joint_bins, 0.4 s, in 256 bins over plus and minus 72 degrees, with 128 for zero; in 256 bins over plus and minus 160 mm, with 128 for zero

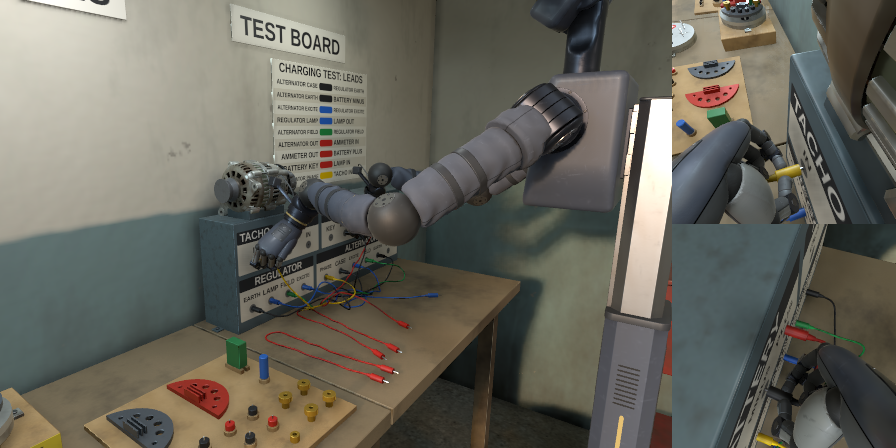R joints 51 1 -52 70 20 -92 152, 645 16 169, 45 51 -73, 0 -82 -57, 0, tips 17 38 105, 18 58 109, 7 45 63, -10 43 56, -22 41 51. L joints 43 44 -46 84 24 -83 134, 645 385 168, 52 -20 -83, 3 -97 26, 0, tips 19 -36 106, 18 -57 109, 7 -45 62, -10 -43 56, -22 -42 51. Torso joints 812. Base. Camera -128 1115 496, 59 -78 -21, -80 -60 0

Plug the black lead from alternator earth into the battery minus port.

130 127 128 123 128 130 127 1 128 128 128 128 128 127 128 128 128 128 128 128 128 128 128 130 126 128 124 128 129 126 0 128 127 127 128 129 127 128 128 128 128 128 128 128 128 128 128 128 128 128
